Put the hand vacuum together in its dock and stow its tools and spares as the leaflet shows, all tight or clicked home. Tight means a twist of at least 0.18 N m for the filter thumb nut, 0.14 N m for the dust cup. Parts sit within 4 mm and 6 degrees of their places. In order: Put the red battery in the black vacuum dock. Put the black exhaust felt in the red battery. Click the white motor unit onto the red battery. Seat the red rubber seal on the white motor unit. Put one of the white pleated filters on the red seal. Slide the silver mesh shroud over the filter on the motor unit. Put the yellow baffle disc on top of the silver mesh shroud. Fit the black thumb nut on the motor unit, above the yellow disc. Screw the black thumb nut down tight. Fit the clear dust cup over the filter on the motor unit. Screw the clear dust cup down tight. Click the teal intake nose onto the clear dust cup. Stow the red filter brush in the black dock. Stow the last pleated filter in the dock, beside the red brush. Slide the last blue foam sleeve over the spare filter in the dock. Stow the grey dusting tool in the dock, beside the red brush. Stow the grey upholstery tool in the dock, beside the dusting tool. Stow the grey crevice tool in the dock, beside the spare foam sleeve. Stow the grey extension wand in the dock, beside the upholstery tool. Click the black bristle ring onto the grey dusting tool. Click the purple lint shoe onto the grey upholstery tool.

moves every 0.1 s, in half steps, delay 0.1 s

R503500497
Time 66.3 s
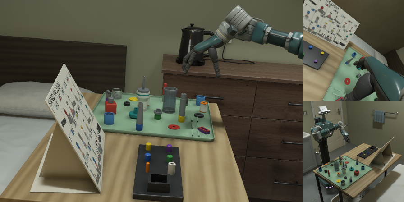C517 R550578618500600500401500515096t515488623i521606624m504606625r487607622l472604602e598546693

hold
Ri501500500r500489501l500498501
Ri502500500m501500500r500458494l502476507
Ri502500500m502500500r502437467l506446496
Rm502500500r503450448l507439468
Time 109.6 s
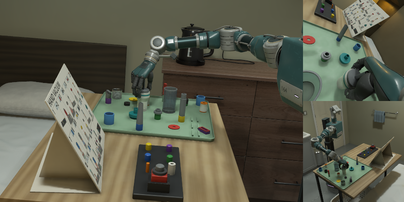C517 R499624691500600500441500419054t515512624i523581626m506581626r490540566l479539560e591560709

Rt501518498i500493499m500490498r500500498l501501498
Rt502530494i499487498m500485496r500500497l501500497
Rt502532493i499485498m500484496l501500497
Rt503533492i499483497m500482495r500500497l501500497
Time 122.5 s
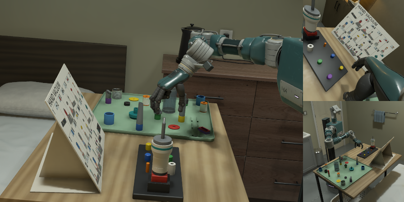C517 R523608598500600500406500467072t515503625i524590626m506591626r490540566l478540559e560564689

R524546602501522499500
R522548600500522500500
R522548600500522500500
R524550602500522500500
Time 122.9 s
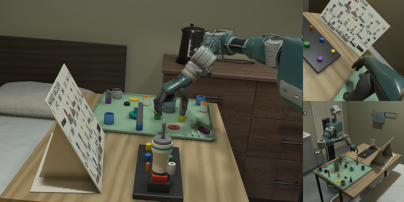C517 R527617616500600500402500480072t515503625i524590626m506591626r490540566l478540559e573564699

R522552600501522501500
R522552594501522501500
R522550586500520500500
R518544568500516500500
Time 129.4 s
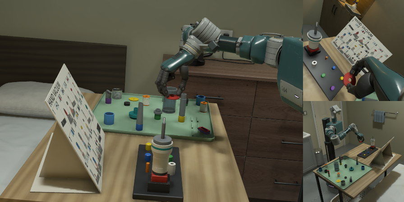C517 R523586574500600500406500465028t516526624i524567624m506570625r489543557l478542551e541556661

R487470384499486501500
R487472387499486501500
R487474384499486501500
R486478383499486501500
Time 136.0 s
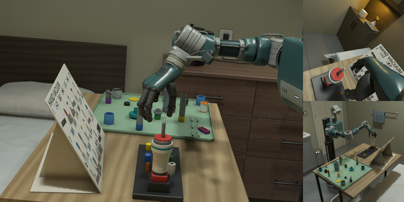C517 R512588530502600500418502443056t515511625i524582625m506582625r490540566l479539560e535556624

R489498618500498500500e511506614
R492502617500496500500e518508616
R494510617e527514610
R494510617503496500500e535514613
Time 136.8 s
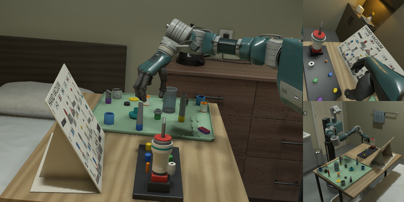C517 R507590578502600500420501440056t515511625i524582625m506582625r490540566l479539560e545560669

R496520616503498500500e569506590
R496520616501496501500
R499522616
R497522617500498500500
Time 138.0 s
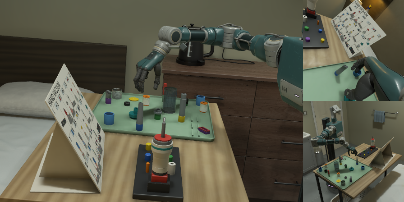C517 R504605651501600500424501435056t515511625i524582625m506582625r490540566l479539560e592558709

R500528615
R499530616501498501500
R500530615503496500500
R500530615
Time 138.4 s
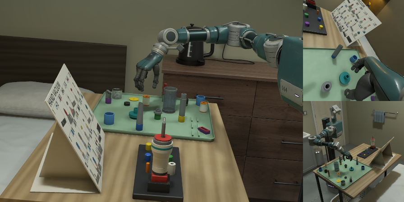C517 R503611675501600500425500433056t515511625i524582625m506582625r490540566l479539560e599556711

R501532613500496500500
R501532613
R501534607501498501500
R501534602501498501500
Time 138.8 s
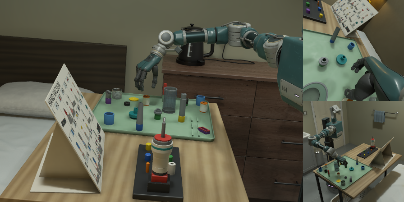C517 R503618697500600499427500432056t515511625i524582625m506582625r490540566l479539560e599556711

R502532581
R502526558501498501500
R502516527
hold
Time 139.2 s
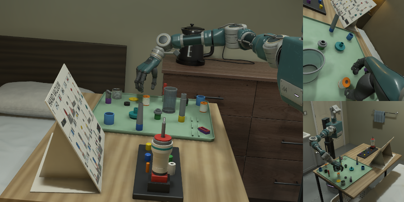C517 R502624710500600500428499431056t515511625i524582625m506582625r490540566l479539560e596558710

hold
R503498497501500499500
hold
hold
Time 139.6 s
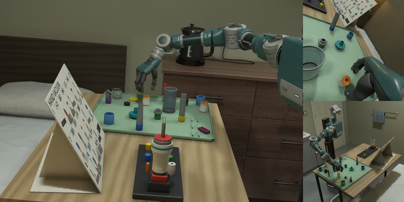C517 R502624710500600500428500431056t515511625i524582625m506582625r490540566l479539560e595558710

hold
hold
hold
R503496497
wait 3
R503520497t500503500i500497500m500497500
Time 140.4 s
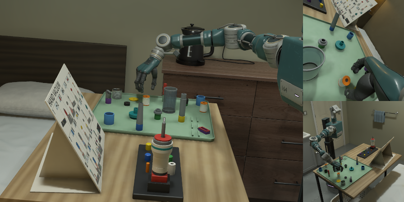C517 R502624710500600500428500431056t515511625i524582625m506582625r490540566l479539560e595558710

R503540494t500505500i500495500m500495500
R504548493i500495500m500495500
R503536497t500504500i500495500m500495500
R504524499t500504500i500495500m500495500
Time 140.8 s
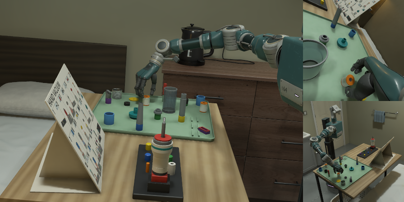C517 R502632710500600500428500431046t515516625i524577626m506577625r490540566l479539560e594559710

R504514499t500504500i500495500m500495500
R503506497t500504500i500495500m500495500
Rt500505500i500495500m500495500
Rt500505500i500495500m500495500
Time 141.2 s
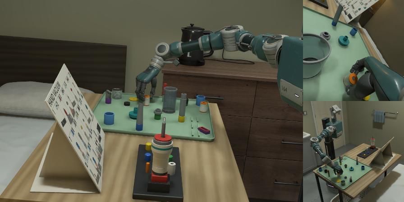C517 R503634710500600500428500431034t515521625i524570626m506570625r490540566l479539560e593560710

Rt500505500i500494500m500495500
Rt500505500i500494500m500495500
Rt500505500i500494500m500495500
Rt500504499i500498499m500498499
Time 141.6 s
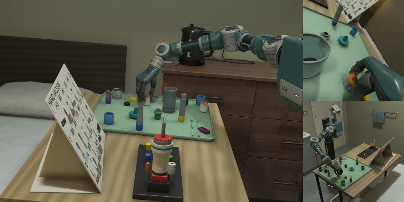C517 R503634710500600500428500431026t515524625i524565626m506566626r490540566l479539560e593560710

Rt500511497i499496498m500496498r500500498l500501498
Rt501518495i499493498m500494497r500500497l500500497
Rt501518495i499492498m500492497
Rt501518495i499491497m500491496r500500497l501500497
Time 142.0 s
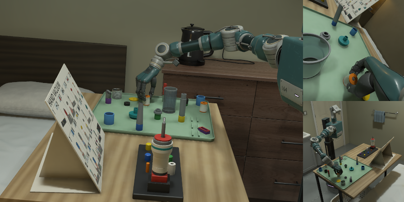C517 R503634710500600500428500431024t515527624i524565626m506566625r491540564l479539557e593560710

Ri498491497r500500497
Rl501501498
Rm499491497r500500497l500500498
hold
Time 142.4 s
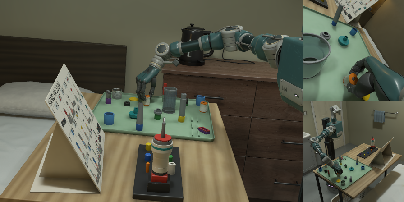C517 R503634710500600500428500431023t515526624i524564625m506565625r491540561l479540554e593560710

R503484489r499500497l500500498
R503460475
R505438449
R508430424r500501499l500501499
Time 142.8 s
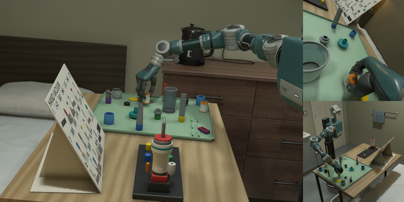C517 R503628705500600500428500431023t515526624i524564625m506565625r490540558l479540552e596558710

R509432402
R507438392
R510444390r500501499l500501499
R510448387
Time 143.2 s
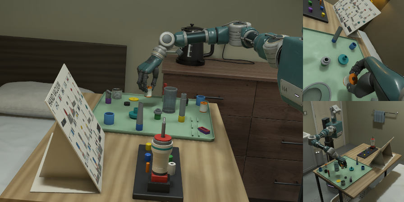C517 R504616688500600501428501431023t515526624i524564625m506565625r490540557l478541552e600555711

R510452387
R509454385r500502499
R507456384497500500500
R508458383
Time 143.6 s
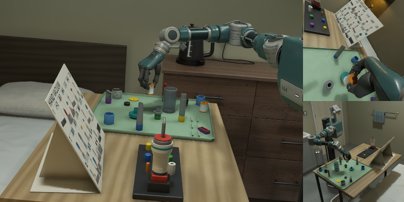C517 R506606663500600500428501431023t515526624i523564625m506565625r490543556l478541551e598555711

R510458384
R511460382
R510462381
R510464381e433514474
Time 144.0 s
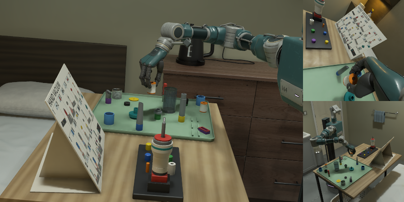C517 R507599643500600500427500431023t515526624i523564625m506565625r490543556l478541551e591558709

R508464383e430516465
R508462383e423512458
R511468382
R510466381
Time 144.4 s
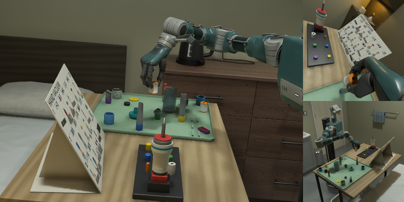C517 R509592617500600500428500431023t515526624i523564625m506565625r490543556l478541551e572562699

R510466381
R510468381
R510470381
R511470380
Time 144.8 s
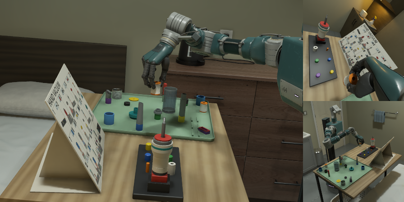C517 R510586596500600500428501431023t515526624i523564625m506565625r490543556l478541551e559563688

R511470380e432486409
R513470381499500501500e441480406
R511472382e448476402
R510474381
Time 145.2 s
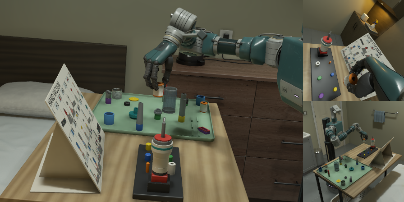C517 R512580570500600500428500431023t515526624i523564625m506565625r490543556l478541551e543560664

R511476380
R511476380
R511478380
R511480380
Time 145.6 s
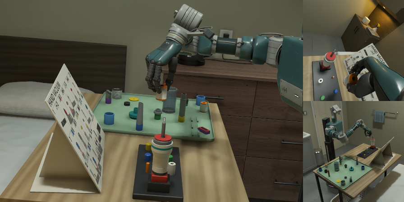C517 R514575546500600500428500431023t515526624i523564625m506565625r490543556l478541551e536555641

R510484381
R510488384e502478392
R509498399e506482408
R508508424
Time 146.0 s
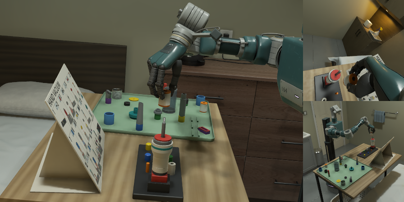C517 R515573526500600500428500431023t515526624i523564625m506565625r490543556l478541551e535552624

R505512455
R504510482
hold
R503498500
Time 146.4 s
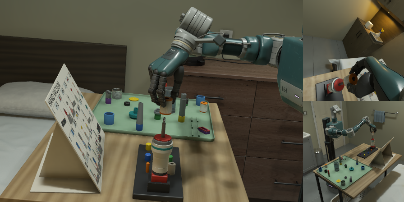C517 R516575518500600500427500431023t515526624i523564625m506565625r490543556l478541551e536551615

hold
R503500497
R504512499
R504524499503500500500
R503526500
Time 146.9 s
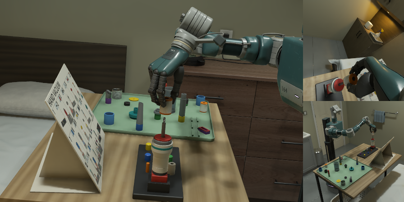C517 R516576517500600500427500431023t515526624i523564625m506565625r490543556l478541551e536553615

R503518500
R506512500
R506510500
R501510499t500518495i499492498
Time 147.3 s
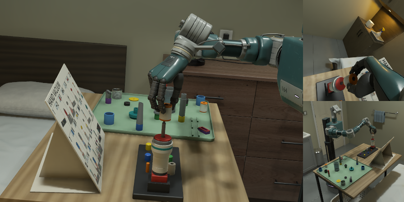C517 R516580518500600501427501431023t515526624i523564625m506565625r490543556l478541551e536554615

R499508499
R499506499
R500504500
R500504500
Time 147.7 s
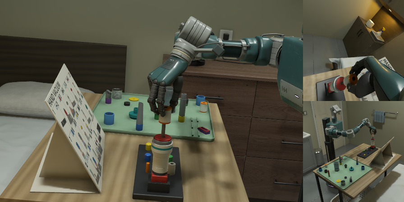C517 R516581518500600501427501431023t515527624i524564625m506565625r490543556l478541551e536555615

R501504499
R504504499
hold
R504502499
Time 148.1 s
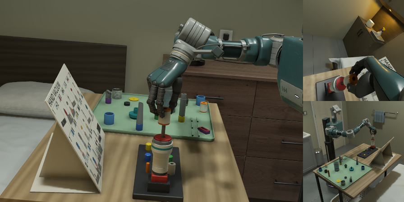C517 R516582518500600501428501431023t515527624i524564625m506565625r490543556l478541551e536556615

hold
hold
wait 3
R504500501
hold
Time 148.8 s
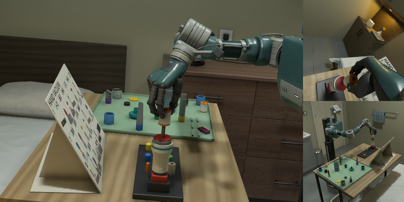C517 R516583518500600501428501431023t515527624i524564625m506565625r490543556l478541551e536556615

hold
hold
R503522500
R503542500
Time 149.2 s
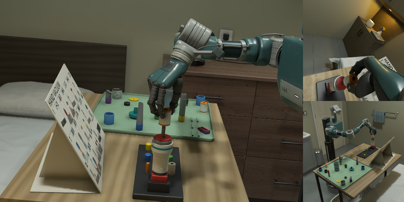C517 R516583518500600501427500431023t515527624i524564625m506565625r490543556l478541551e536556615

R503546500
R503532500
R504520499
R504514499
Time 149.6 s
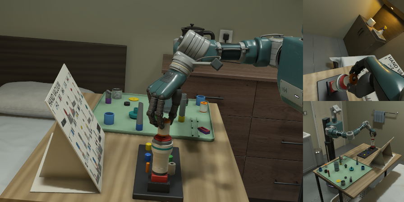C517 R516591518500600501427501431023t515527624i524564625m506565625r490543556l478541551e536561616

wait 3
Rt501513497i499493499m500493498
R501498499t500504499i500498499m500498499
Rt500499500i500501500m500501500
R503498500t500499500m500501500
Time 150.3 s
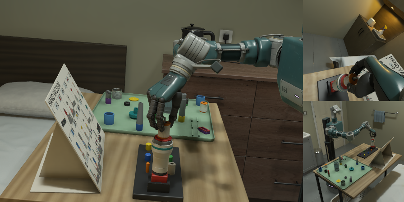C517 R516592518500600501427501431024t515526624i524565626m506566625r490543556l478541551e536561616

Rt500498500i500502500m500502500
Rt500498500i500502500m500502500
Rt500495500i500506500m500505500r500499501l500499501
Rt500497500m500505500r500497503l501498503
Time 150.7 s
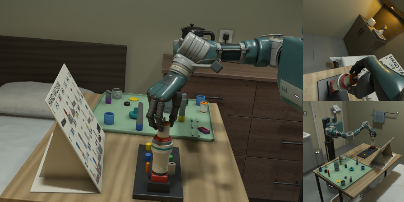C517 R516592518500600501427501431032t515523624i524569626m506570626r490543556l478541551e536561616

Rm500503500r500498506l501498505
Rr500499504
R501484499r500500503
R500456500m501500500r500500502l500500502e499470496
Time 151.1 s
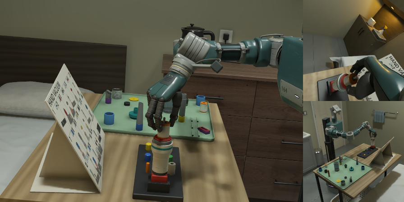C517 R516591518500600501427501431037t515521624i524572626m506573626r490540561l479539556e536561616

R492430514
R478422540r500500502l500500502
R464436571r500500502l500500502
R456466594
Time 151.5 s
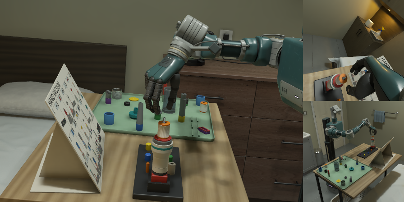C517 R512578525500600501427501431037t515521624i524572626m507573626r490540564l479539558e535554621

R455492607r500500502l500500502
R457510609e504516602
R460520609
R462528608
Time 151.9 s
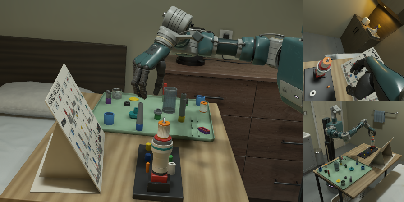C517 R503578547500600501427500431037t515521624i524572626m507573626r490540566l478539560e536556641

R463532607
R463534604
R464538605
R464540605e535522584
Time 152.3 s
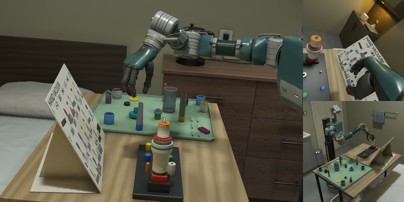C517 R495585568500600501428500431037t515521624i524572626m507573626r490540566l478539560e540562658

R464542605
R463542604
R464546602500500500500
R464546602
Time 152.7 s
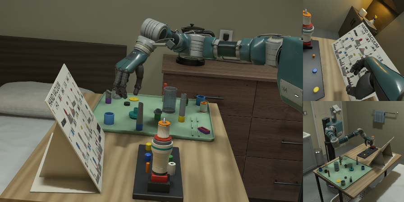C517 R487594589500600500428500431037t515521624i524572626m507573626r490540566l478539560e548566673

R467548602
R467548602
R469550601e534508542
R467550599
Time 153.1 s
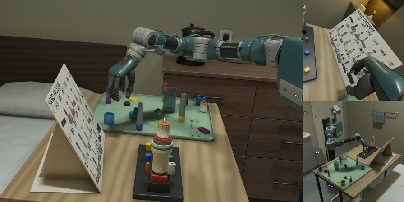C517 R480604609500600500428500431037t515521624i524572626m507573626r490540566l478539560e555570683

R467552599
R469554601
R469554598
R470554594
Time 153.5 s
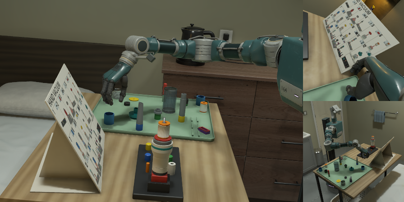C517 R472615630500600500428500431037t515521624i524572626m507573626r490540566l478539560e560572687

R475550579
R484544560
R491528535
R497512514
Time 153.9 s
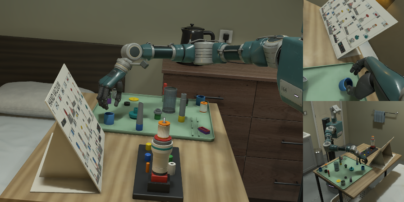C517 R468624643500600500428500431037t515521624i524572626m507573626r490540566l478539560e562575688

hold
R503498497
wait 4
R503496497
hold
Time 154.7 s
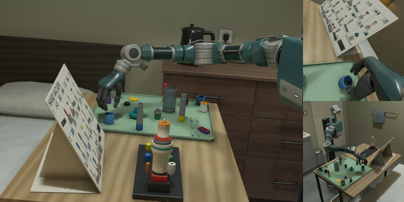C517 R468624643500600500428500431037t515521624i524572626m507573626r490540566l478539560e561575688

hold
hold
R500510500
R499522501
R500528500
